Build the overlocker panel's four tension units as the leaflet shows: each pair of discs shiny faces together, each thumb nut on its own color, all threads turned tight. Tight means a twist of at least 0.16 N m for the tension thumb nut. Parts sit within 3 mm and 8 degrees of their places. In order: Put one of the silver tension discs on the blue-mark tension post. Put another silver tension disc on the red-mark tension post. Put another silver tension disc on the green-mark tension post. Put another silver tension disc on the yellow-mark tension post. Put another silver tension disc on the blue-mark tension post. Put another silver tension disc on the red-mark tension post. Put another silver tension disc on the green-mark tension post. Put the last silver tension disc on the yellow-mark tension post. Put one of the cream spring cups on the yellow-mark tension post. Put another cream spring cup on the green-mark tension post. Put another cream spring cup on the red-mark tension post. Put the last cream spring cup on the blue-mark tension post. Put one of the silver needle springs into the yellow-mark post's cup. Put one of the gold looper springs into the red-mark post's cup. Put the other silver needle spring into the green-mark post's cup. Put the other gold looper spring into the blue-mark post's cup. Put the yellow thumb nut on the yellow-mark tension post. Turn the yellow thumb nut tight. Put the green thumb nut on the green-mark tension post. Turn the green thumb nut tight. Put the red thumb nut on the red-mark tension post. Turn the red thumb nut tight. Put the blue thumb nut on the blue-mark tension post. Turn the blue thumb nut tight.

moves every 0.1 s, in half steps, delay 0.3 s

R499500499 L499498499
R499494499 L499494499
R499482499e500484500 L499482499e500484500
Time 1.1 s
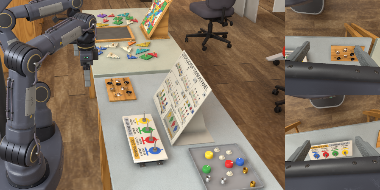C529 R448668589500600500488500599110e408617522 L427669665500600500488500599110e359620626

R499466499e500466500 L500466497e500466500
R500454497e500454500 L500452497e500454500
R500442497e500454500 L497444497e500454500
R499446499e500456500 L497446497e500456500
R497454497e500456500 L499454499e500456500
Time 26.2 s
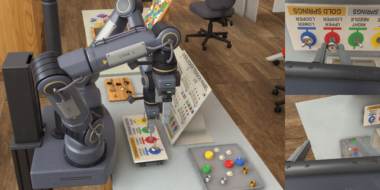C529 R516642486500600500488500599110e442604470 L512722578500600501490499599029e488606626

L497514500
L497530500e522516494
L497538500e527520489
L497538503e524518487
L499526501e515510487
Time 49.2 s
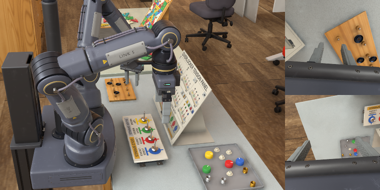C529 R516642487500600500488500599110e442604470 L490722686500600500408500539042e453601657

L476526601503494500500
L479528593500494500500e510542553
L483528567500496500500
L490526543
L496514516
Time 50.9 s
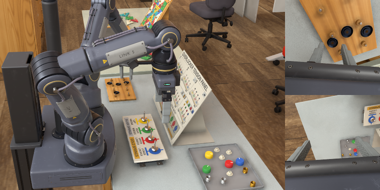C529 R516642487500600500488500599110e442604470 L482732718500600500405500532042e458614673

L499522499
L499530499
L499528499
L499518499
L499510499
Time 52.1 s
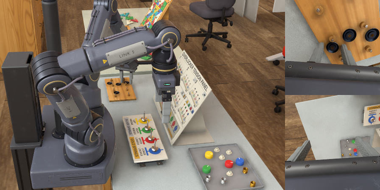C529 R516642487500600500488500599110e442604470 L482739718500600500405500532042e460618676

hold
L500494500501502499500
L500476497501504499500
L500458492500508500500
L505448466500514500500
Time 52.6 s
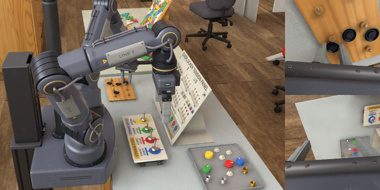C529 R516642487500600500488500599110e442604470 L482739718500600500405500532029e460617676

L512448437500518500500
L517456412500520500500
L520466398499520501500
L521474390499520501500
L521478390500520500500
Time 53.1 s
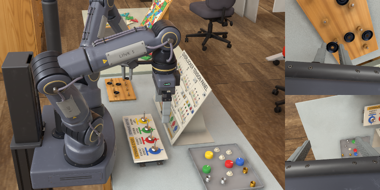C529 R516642487500600500488500599110e442604470 L485727707500600501410500544029e456608666

L521480388499520499500
L521482388499520499500
L522486389499520501500
L522488389500520500500
L521488390499518499500
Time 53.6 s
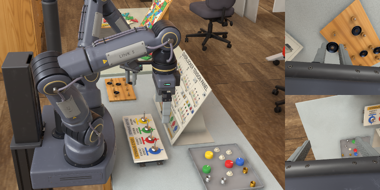C529 R516642487500600500488500599110e442604470 L491722679500600500419500559029e451600655

L521488388499520499500
L522492392499520501500
L522492389499520501500
L522492389499518499500
L521494388499520499500
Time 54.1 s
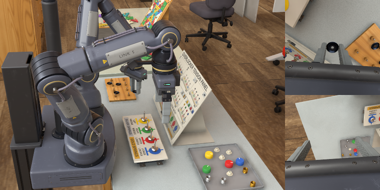C529 R516642487500600500488500599110e442604470 L497719650500600501431499572029e451597650

L522494389499520499500
L524496388499520501500e553508484
L522496392499518501500e559508479
L521496390497520500500e561508470
L521496388499520499500e562508457
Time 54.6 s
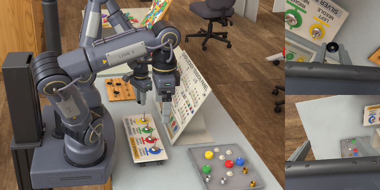C529 R516642486500600500488500599110e442604470 L503717619500600501446499584029e461598645

L521498390499520499500
L522500389499520499500
L522500389499520499500
L522502389500520500500
L522502389500520500500
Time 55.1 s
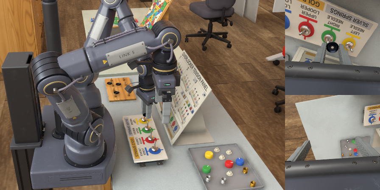C529 R516642486500600500488500599110e442604470 L509717593500600500460500592029e476600635

L521504393499518499500
L519508402499516499500
L514512427499512499500
L509512453500508500500e527522471
L502506480e515512490
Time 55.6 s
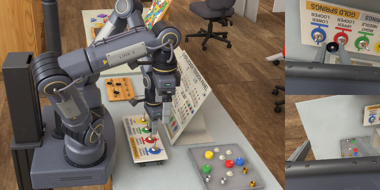C529 R516642486500600500488500599110e442604470 L515719564500600501477499597029e490606617

hold
hold
hold
hold
hold
hold
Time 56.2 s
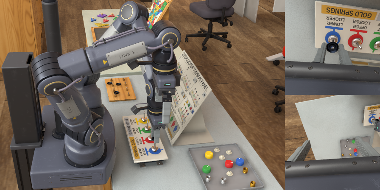C529 R516642486500600500488500599110e442604470 L516720559500600501479500598029e493609613

L499500504
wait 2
L497498503
hold
L496500502
L496502502
L497506500
L497510500
L497510500
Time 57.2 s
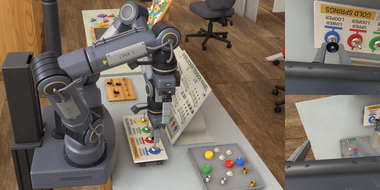C529 R516642486500600500488500599110e442604470 L516720560500600501479499598029e493609613

hold
L497500503
hold
hold
L499512501
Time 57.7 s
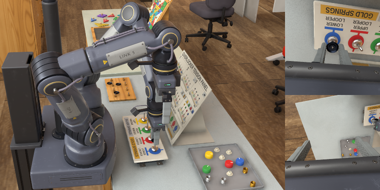C529 R516642486500600500488500599110e442604470 L516722560500600501479499598029e494609612

L499526501
L497532500
L496530502
L497522503
L497512503499500499510
hold
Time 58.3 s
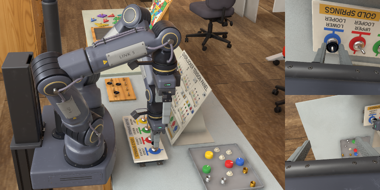C529 R516642486500600500488500599110e442604470 L516728560500600501479499598029e497612609

hold
L499498501
L499494501
L499474501
L497454503
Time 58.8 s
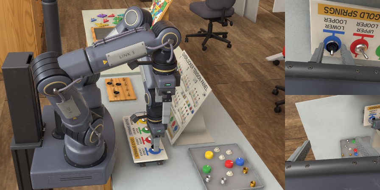C529 R516642486500600500488500599110e442604470 L516730560501600500479500598039e497612608

L495446514
L490452534500500500503
L479464566
L471476591
L466486608
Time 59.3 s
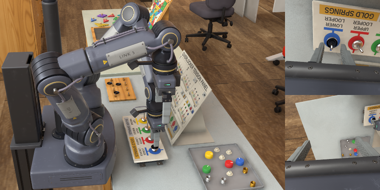C529 R516642486500600500488500599110e442604470 L515721561501600500479500598039e492607615

L466492614
L466496614e444484577
L465498613
L466500611
L465500613
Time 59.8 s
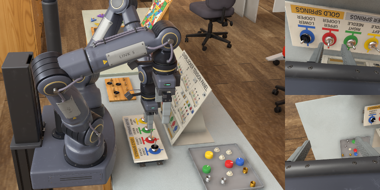C529 R516642486500600500488500599110e442604470 L508717586501600500479500598042e478601634

L466502614
L468502610
L466504614
L466504611
L466506611
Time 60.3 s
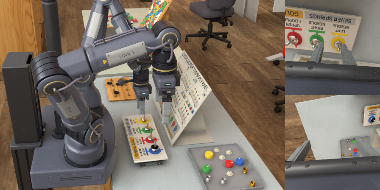C529 R516642487500600500488500599110e442604470 L499717617501600500479500598042e459598647

L468506613
L468506613
L466508614
L466510614
L469510611
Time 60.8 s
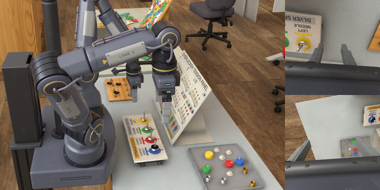C529 R516642487500600500488500599110e442604470 L492719643501600499479501598042e445596649

L468510613
L468512613
L468514613
L469516608
L468518610
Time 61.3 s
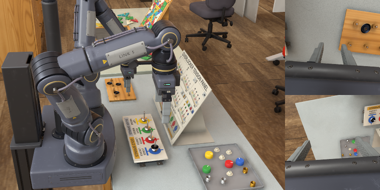C529 R516642487500600500488500599110e442604470 L483721672501600500478500598042e445598652

L468520610
L469524603
L473528593
L479530568
L487526543
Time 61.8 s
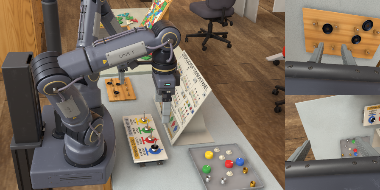C529 R516642487500600500488500599110e442604470 L475726700500600500479500598042e450605664

L493516519
hold
hold
hold
hold
